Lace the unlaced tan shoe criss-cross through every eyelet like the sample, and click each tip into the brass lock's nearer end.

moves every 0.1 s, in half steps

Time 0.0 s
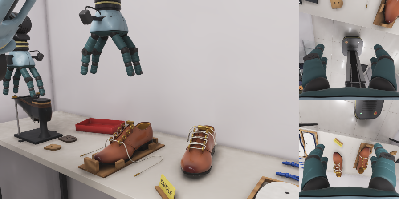C511 R477510405500600500410500544112t519434631i519566631m481566631r481434631e472459328 L394531462500600500590500456112t519566631i519434631m481434631r481566631e320490473

R498498498 L498500498
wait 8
Rt500501500i500499500m500499500r500501500 Lt500499500i500501500m500501500r500499500
R498500502t500512500i500488500m500488500r500512500 L500498498t500488500i500512500m500512500r500488500
R498500504 L502498498
R499500506t500511500i500489500m500489500r500511500 L506498497t500489500i500511500m500511500r500489500
R501498506t500510499i500490499m500490499r500510499 L506500499t500489500i500511500m500511500r500489500
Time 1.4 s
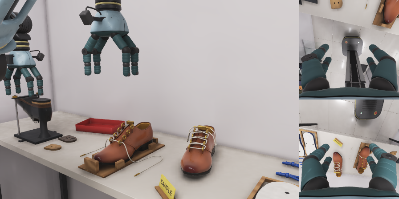C511 R477511406500600500410500544091t519447631i519554632m481554632r481446632e472458329 L395531462500600500590500456092t519554631i519446631m481446631r481554631e321490473

Rt500511500i500490500m500490500r500510500 Lt500489498i500511500m500511500r500489500
R498498502t500511500i500489500m500489500r500511500 Lt500489494i500511496m500511496r500489496
Rt500512500i500489500m500489500r500511500 Lt500487486i500511490m500511490r500489490
Rt500512500i500489500m500489500r500511500 L498498498t500484483i500514484m500514484r500486484
Rt500512500i500489500m500489500r500511500 Lt500487486i500515484m500515484r500485484
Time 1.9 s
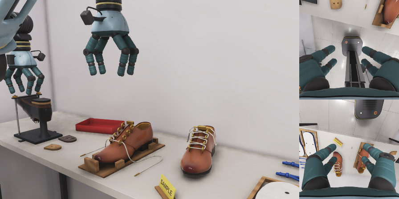C511 R477510406500600500410500544058t519464631i519539631m481539631r481461631e472458330 L396531462500600500590500456052t519532617i519464621m481464621r481536621e321490473

Rt500512500i500489500m500489500r500511500 Lt500490490i500512487m500512487r500488487
Rt500512500i500488500m500488500r500512500 Lt500492495i500509491m500509491r500491491
Rt500512500i500488500m500488500r500512500 Lt500491497i500508494m500508494r500492494
R496498498t500513500i500487500m500487500r500513500 L496498496t500490499i500508497m500508497r500492497
R496498496t500506500i500487500m500487500r500513500 Lt500494499i500509498m500509498r500490498
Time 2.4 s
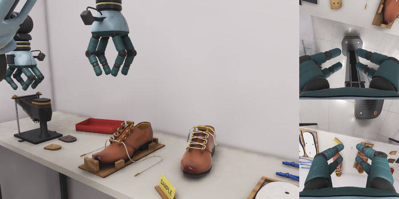C511 R477510406500600500410500544024t519483631i519522632m481522632r481478632e472458330 L396531462500600500590500456024t519518609i519478610m481478610r481522610e321490473

Rt500505500i500494500m500494500r500506500 Lt500495499i500506499m500506499r500494499
Ri500494500m500494500r500506500 Lt500497500i500505500m500505500r500495500
Rt500508497i500490496m500490496r500510496 Lt500499500i500501500m500501500r500499500
Rt500501499i500498499m500498499r500502499 Lt500496497i500506496m500506496r500493496
Ri500499500m500499500r500501500 Lt500499500i500503500m500503500r500497500
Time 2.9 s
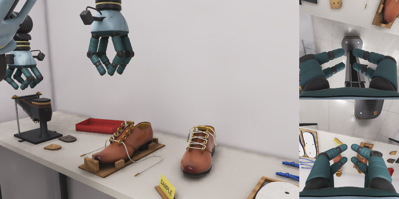C511 R477510406500600500410500544008t519488630i519513630m481513630r481487630e472458329 L395531462500600500590500456012t519513608i519485608m481485608r481515608e321490473

Rt500497501 Lt500496498i500506497m500506497r500494497
R496494498 L496494498t500494496i500509494m500509494r500491494
R496480498e500480502 L496482498t500501501i500499501m500499501r500501501e500482500
R496462498e500462502 L498464498i500497503m500497503e500464500
R498446498e500448502 L498446498e500448500
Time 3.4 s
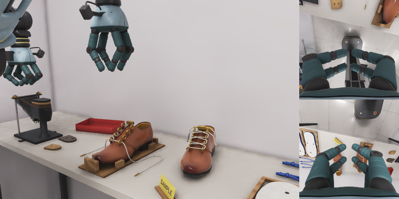C511 R477507406500600500410500544012t519486631i519514631m481514631r481486631e472456329 L395527462500600500590500456009t519513608i519488608m481488608r481512607e321488473

R498438498e500442504 L498440498e502444500
R498440498e500442504 L498440498e500444500
R498452498e502448504 L498454498e500452500
L496472500
hold
